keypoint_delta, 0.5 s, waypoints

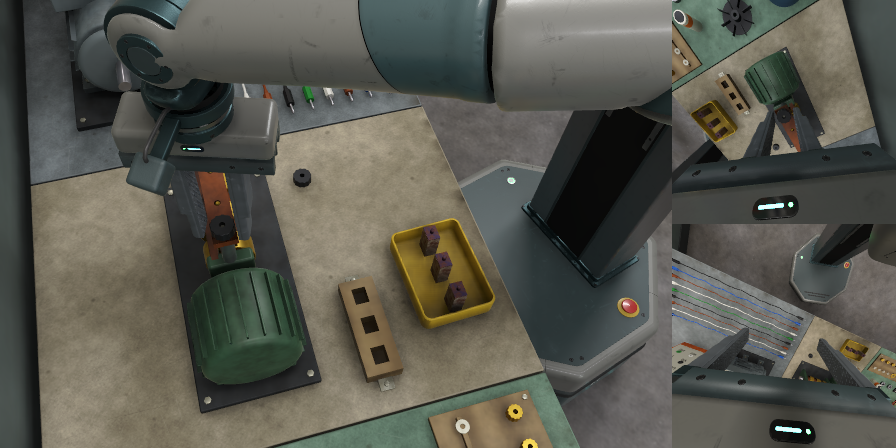R 59 364 835, 0 100 0, 52 0 -85, 128. L -107 571 358, 0 100 0, -100 0 6, 35. Camera 763, 1 85 53, 100 -2 0

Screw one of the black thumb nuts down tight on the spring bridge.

R500500500500500499500500499 L499500500536501494466501505
